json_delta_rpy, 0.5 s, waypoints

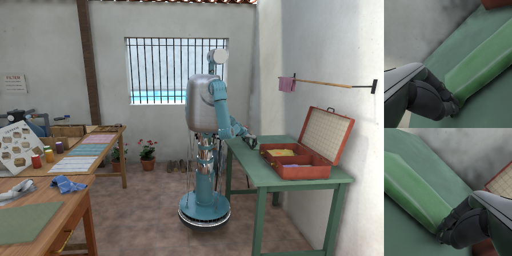R 380 -61 26, 18 0 -98, 98 0 18, 0, tips 15 37 125, 22 51 126, 4 50 125. L 380 145 26, 17 0 -98, -98 0 -17, 0, tips 14 -39 125, 20 -45 124, 4 -51 125. Base. Camera -273 -1755 682, 9 96 -27, 100 -9 0

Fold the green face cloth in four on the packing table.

{"right": {"position": {"x": -6.8, "y": 0.5, "z": -1.3}, "rotation": {"roll": 0.0, "pitch": 0.1, "yaw": 0.0}, "thumb": {"thumb_x": 2.0, "thumb_y": 19.5, "thumb_z": -8.0}, "index": {"index_x": -2.0, "index_y": -9.5, "index_z": -4.5}, "middle": {"middle_x": 0.0, "middle_y": -1.5, "middle_z": -2.5}}, "left": {"position": {"x": -6.3, "y": 0.0, "z": -1.8}, "rotation": {"roll": 0.1, "pitch": 0.1, "yaw": 0.0}, "thumb": {"thumb_x": 3.0, "thumb_y": -17.5, "thumb_z": -7.5}, "index": {"index_x": -0.5, "index_y": 4.0, "index_z": -2.5}, "middle": {"middle_x": 0.5, "middle_y": 3.0, "middle_z": -2.5}}, "base": {"forward": 0.0, "left": -0.1, "turn_left": 0.0}}
